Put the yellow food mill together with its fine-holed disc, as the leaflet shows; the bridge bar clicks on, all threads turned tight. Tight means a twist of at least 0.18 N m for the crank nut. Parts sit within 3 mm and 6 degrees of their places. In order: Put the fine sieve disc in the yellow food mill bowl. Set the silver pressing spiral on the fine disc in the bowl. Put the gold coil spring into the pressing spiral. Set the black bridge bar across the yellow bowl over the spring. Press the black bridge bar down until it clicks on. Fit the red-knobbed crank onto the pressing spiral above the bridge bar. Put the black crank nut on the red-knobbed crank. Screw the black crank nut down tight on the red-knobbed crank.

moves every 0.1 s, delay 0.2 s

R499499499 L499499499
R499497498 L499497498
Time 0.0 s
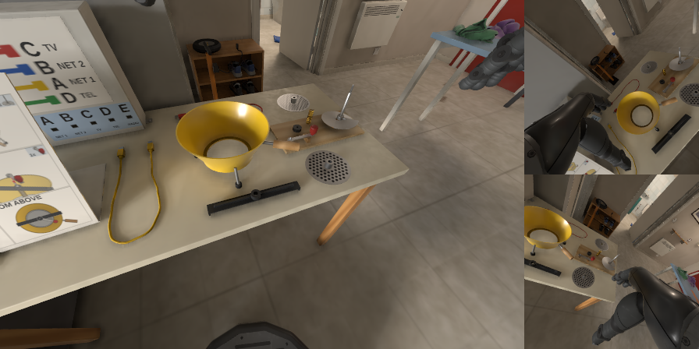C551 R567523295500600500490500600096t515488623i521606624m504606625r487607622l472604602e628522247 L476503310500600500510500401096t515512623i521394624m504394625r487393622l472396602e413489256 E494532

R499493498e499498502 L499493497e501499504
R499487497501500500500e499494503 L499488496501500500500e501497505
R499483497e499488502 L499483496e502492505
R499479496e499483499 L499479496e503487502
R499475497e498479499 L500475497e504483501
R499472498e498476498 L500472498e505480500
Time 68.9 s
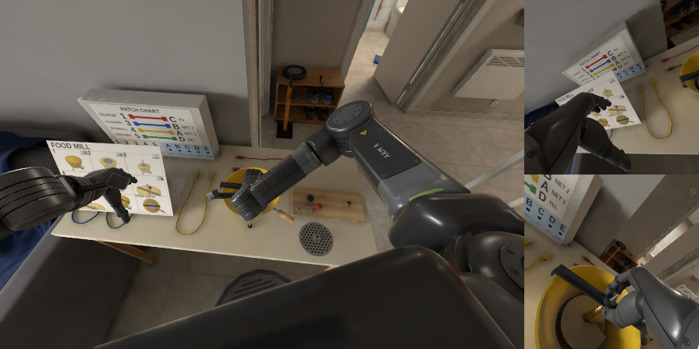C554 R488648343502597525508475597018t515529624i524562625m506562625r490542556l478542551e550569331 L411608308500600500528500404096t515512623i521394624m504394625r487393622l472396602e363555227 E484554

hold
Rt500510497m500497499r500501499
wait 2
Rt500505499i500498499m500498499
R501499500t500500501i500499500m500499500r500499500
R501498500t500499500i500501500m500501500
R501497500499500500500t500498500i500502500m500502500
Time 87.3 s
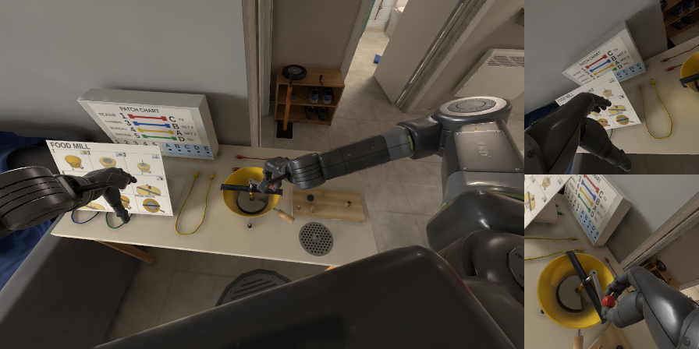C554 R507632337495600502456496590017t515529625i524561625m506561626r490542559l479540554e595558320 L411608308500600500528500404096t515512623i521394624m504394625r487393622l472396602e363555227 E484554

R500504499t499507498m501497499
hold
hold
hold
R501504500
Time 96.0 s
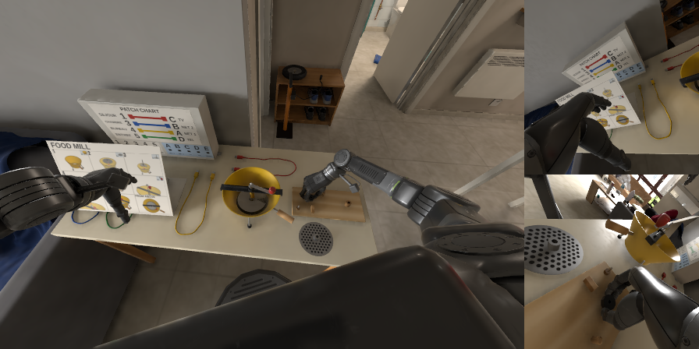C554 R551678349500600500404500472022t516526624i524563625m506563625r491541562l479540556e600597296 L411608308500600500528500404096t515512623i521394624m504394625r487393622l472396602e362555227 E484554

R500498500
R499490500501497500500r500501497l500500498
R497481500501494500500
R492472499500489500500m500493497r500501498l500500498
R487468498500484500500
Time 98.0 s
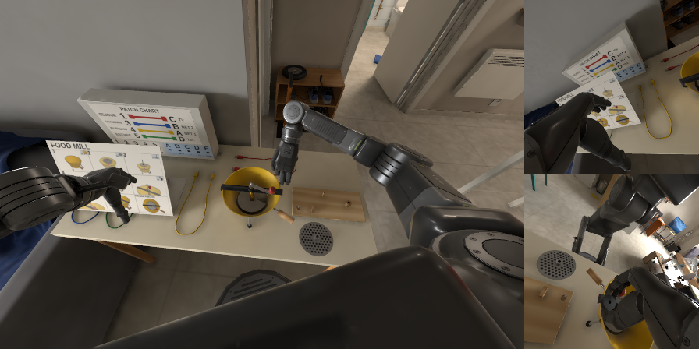C554 R518635346500600500471500404021t516526624i524562625m506563625r490542556l478541551e579586318 L411608308500600500528500404096t515512623i521394624m504394625r487393622l472396602e363555227 E484554

R469479496499479500500e466472520
R467481496500479500500e463471518
R466482496500479500500e460471515
R465486496500480500500e457472512
R466490496500480500500e454474509
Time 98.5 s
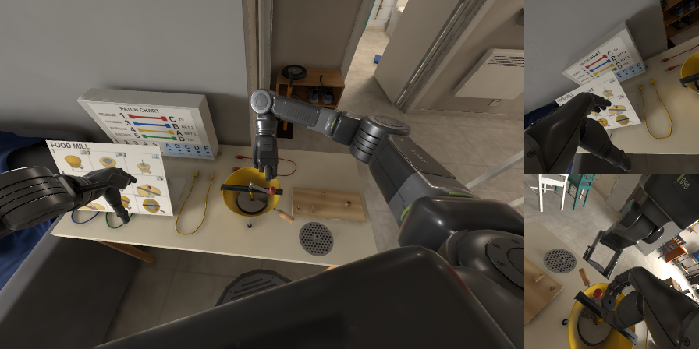C554 R503626344500600500504500400021t516526624i524562625m506563625r490542556l478541551e564574328 L411608308500600500528500404096t515512623i521394624m504394625r487393622l472396602e363555227 E484554

R470499496500482500500e458481504
R476506497500485501500e465491500
R486511498500489501500
R494511499
R500512499500497500500
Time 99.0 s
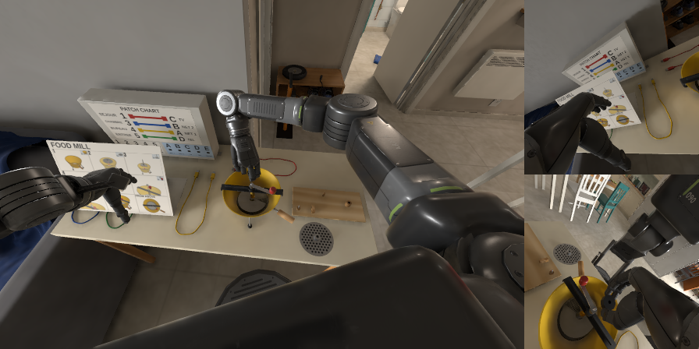C554 R489625343500600500533500406021t516526624i524562625m506563625r490542556l478541551e545564331 L411608308500600500528500404096t515512623i521394624m504394625r487393622l472396602e363555227 E484554

R501511499
hold
R501502499
hold
hold
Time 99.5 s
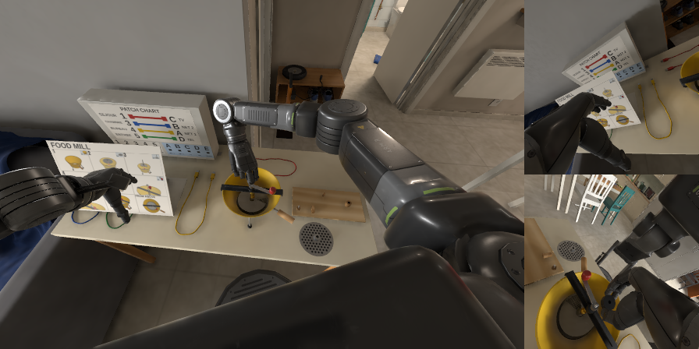C554 R488630342500600500537500407021t516526624i524562625m506563625r490542556l478541551e541566330 L411608308500600500528500404096t515512623i521394624m504394625r487393622l472396602e363555227 E484554

R503502500501501500500
R505506500
R505510500
R503511500500500501500
R501510500
R501509499
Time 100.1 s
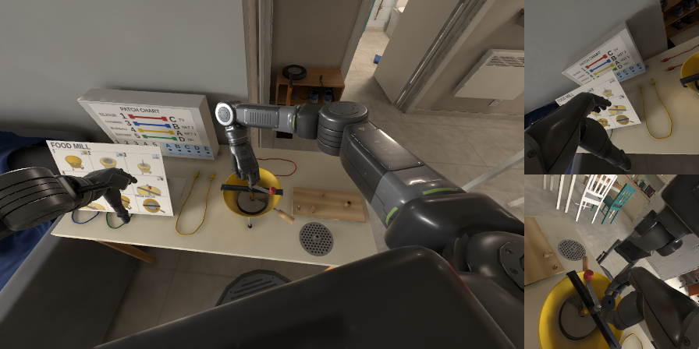C554 R489632343500600501536500407021t516526624i524562625m506563625r490542556l478541551e542567330 L411608308500600500528500404096t515512623i521394624m504394625r487393622l472396602e363555227 E484554

R501507499
R501505499
R501504500
R501504499
R501504499
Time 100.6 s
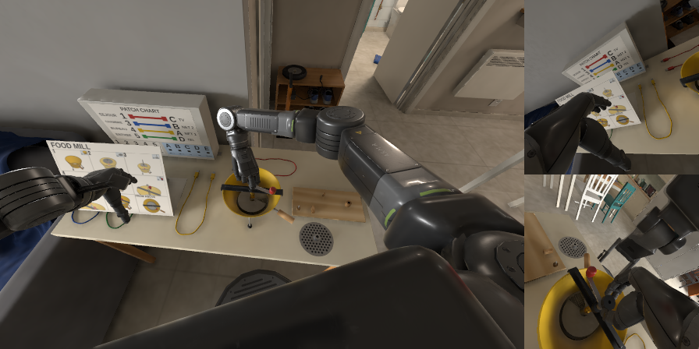C554 R489637343500600500536500407021t516526624i524562625m506563625r490542556l478541551e541570330 L411608308500600500528500404096t515512623i521394624m504394625r487393622l472396602e363555227 E484554

R501503499
hold
hold
hold
R501501499t501515496m499492496r500501500
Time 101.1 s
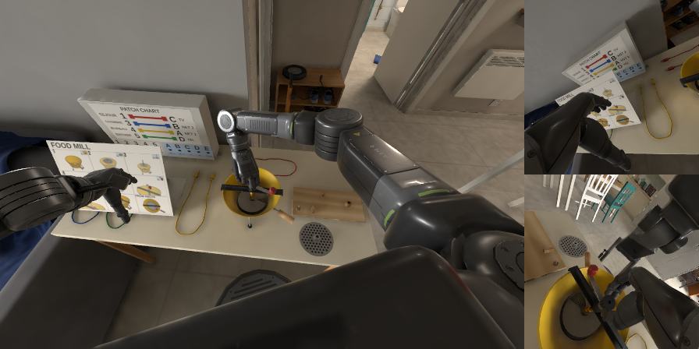C554 R489638343500600500536501407021t516526624i524562625m506563625r490542556l478541551e541571329 L411608308500600500528500404096t515512623i521394624m504394625r487393622l472396602e363555227 E484554

R500502499t502520494i499491497m499489495
R499503499t502521494
R499503499i499490497
R500504499
R501504499500502500500
R501503500500511500500
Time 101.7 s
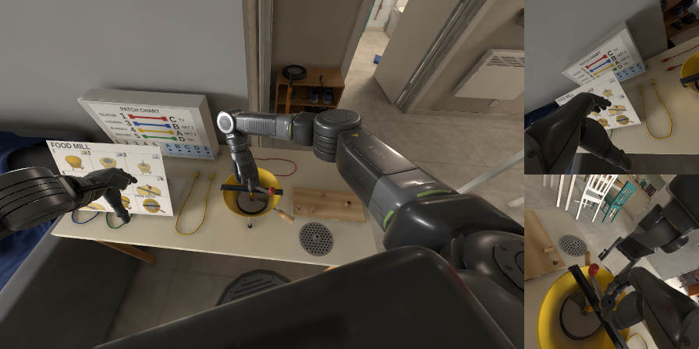C554 R488639343500600500536501407021t516526624i524562625m506562625r490543556l478541551e540571329 L411608308500600500528500404096t515512623i521394624m504394625r487393622l472396602e363555227 E484554

R501504500500524500500e513502502
R501504500500540500500
R501504500500553500500
R502504499500560500500
R502504499500562500500e559509493
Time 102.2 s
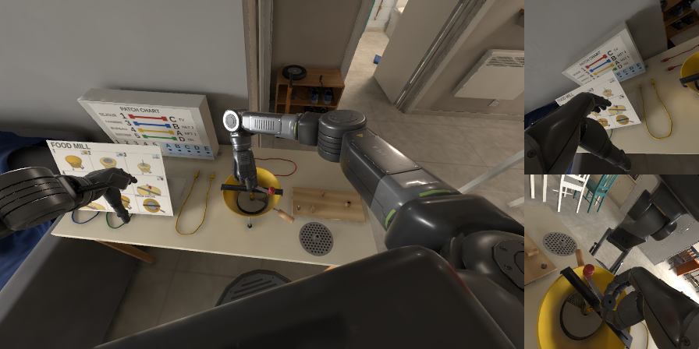C554 R488640343500600501511501401020t516526624i525561625m506562625r490543556l478541551e544572330 L411608308500600500528500404096t515512623i521394624m504394625r487393622l472396602e363555228 E484554

R502504499500562501500e560505490
R502504500500561501500e556501488
R502504500500557501500e550499487
R502504499499553501500e540495489
R502504499500549501500
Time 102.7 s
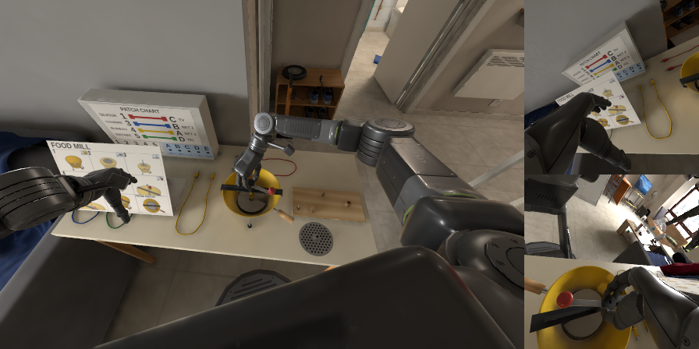C554 R488640343501600501424501435020t516526624i525561625m506562624r490543556l478541551e570575327 L411608308500600500528500404096t515512623i521394624m504394625r487393622l472396602e363555227 E484554

R503504499500546500500e525499490
R502504498500543500500e519515486
R502504498499544501500e514531481
R502504498500546501500e508535481
R502504499500548500500
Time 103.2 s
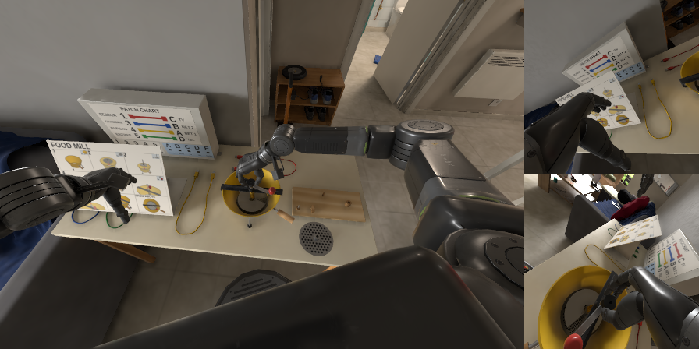C554 R488640343501600501400501501020t516526624i525561625m506562624r490543556l478541551e584573322 L411608308500600500528500404096t515512623i521394624m504394625r487393622l472396602e363555227 E484554

R502504499500553500500
R502504499500558500500
R502504498500561500500
R501504498500562499500e454535494
R501504498500563499500e446531494
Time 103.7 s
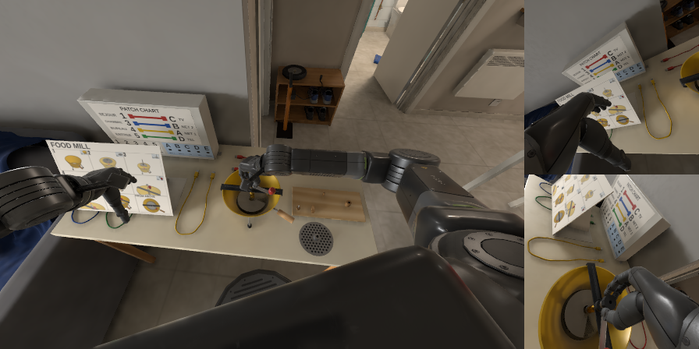C554 R488640343500600500436500577020t515527624i525561625m506563625r490543556l478541551e583589316 L411607308500600500528500404096t515512623i521394624m504394625r487393622l472396602e363554227 E484554

R501504498500560499500e443527493
R501504497500552499500e450522491
R501504497500543499500e459508500
R500504497499536500500e469474523
R500504497499537500500e471445541
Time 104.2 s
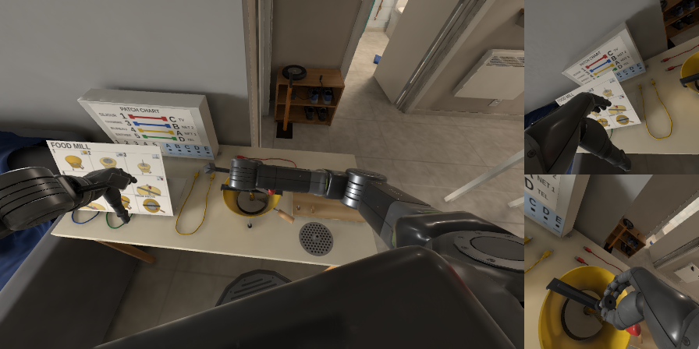C554 R488640343499600500526500597020t515527624i525561625m506563625r490543556l478541551e560602313 L411608308500600500528500404096t515512623i521394624m504394625r487393622l472396602e363555227 E484554

R501504498499544499500e465434541
R502503498499548499500e462447527
R501503498499545499500e468465513
R501503498499535500500t503519494i497490496m500488496e478481505
R501503498499520500500
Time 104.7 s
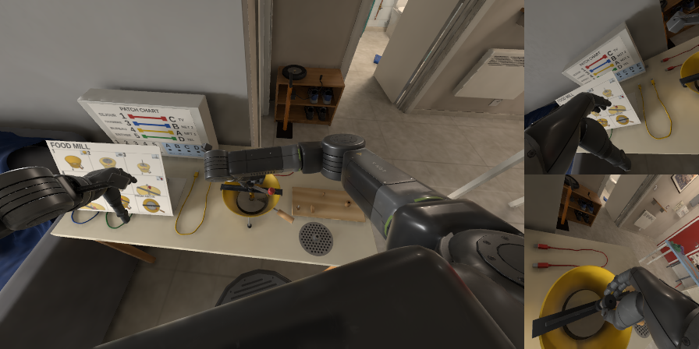C554 R488640343500600501580500560020t515528624i525562625m506564625r490543556l478541551e545582326 L411608308500600500528500404096t515512623i521394624m504394625r487393622l472396602e363555227 E484554

hold
hold
R501503498
Rt502518495i498490497m500490497
R501502498t501509498i499495499m500495499
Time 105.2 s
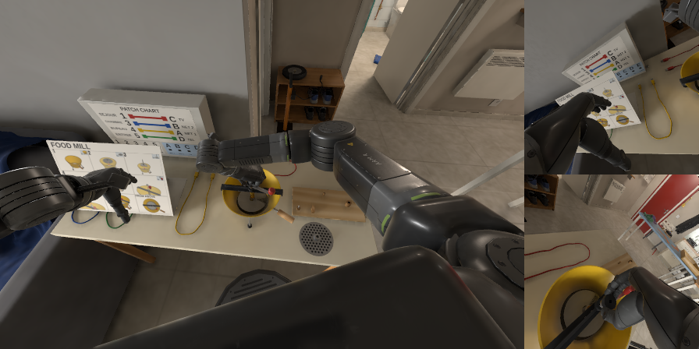C554 R488640343500600501595499532020t516528624i524562625m506563625r490543556l478541551e539577327 L411608308500600500528500404096t515512623i521394624m504394625r487393622l472396602e363555227 E484554

R501500498t500499500i500499500m500499500
R501498498i500501500m500501500e499495502
R501495499t500498500i500501500m500501500e499492503
R501492499500494501500t500498500i500502500m500502500e502484506
R501490499500484502500t500497500i500503500m500503500e508477508
R502491500498469503500t499492500i500511499m500510499r500499502l501498502e517475509
